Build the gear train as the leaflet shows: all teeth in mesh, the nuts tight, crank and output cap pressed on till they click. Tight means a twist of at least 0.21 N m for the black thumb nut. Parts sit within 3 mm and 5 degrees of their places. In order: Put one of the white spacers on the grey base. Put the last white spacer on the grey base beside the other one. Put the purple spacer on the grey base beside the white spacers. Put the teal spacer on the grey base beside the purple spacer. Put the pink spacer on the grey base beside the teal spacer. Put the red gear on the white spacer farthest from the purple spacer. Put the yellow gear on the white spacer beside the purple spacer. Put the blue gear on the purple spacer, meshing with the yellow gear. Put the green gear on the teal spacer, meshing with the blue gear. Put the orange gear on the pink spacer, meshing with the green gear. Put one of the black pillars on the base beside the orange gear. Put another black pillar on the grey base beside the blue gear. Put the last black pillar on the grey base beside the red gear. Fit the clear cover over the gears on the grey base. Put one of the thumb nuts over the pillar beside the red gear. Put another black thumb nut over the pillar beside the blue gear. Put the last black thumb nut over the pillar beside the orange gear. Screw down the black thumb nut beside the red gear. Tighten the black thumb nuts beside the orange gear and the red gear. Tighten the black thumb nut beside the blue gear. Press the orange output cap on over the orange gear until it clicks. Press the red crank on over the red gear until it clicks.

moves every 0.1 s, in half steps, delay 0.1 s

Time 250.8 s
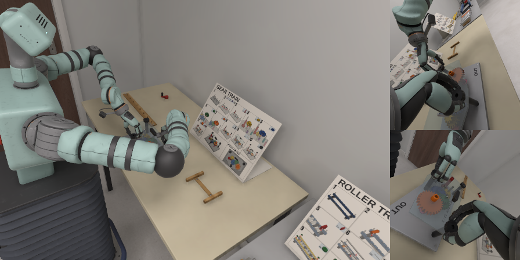C536 R483675468500600499461501592028t512519604i521558605m506561606e491617376 L444675477499600501409499542021t511476604i521442605m505442604e387611546

R499480496i500503500m500500499 L497498497497580500500
R499474496t500501500i499500500m499498500 L500498497500570500500e516478488
R505462488500504500500m499497500 L500498497501578499500t506473488m500511496
R519448473500508500500 L499498496500596500500t504474489i498514496m500509497
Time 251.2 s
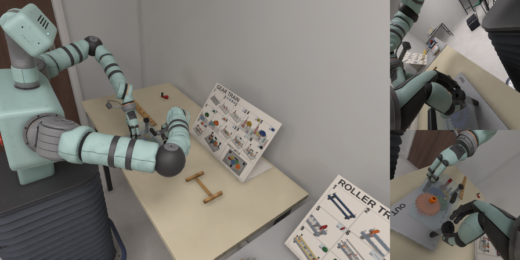C536 R483671467500600499461500592030t512518604i521560605m506561605e491616375 L444675477500600502451499587022t513476604i520442605m505442604e388598545

R538452453500514500500 L498498494499608501500
R557468431500522500500 L498498494499610501500t503476491i498513496
R563478417500526500500 L495498494500610503500t501488497i499506499m500504499
R562478416500526500500 L495498494501610501500t500501500i499500500m501500500e569512436
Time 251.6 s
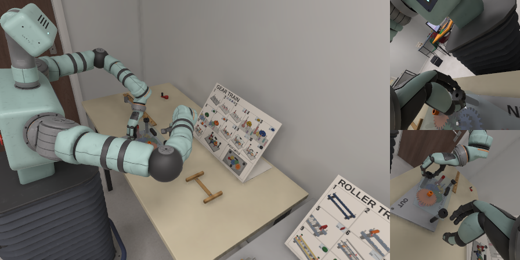C536 R494663455500600500474500597028t513519604i520559605m505560605e489609364 L445675477501600500529499596022t513476604i520442605m504442604e395611541

R562478419500526500500 L495496494500580500500i500499500m500499500e551500449
R561478422500524500500 L495496497500534500500t500500499i500498500m500497500
R552482435499520499500 L494498500501480501500t499499499i500497500m500497500
R541486450497518500500e487482479 L496498501501428501500t499499499m500497500
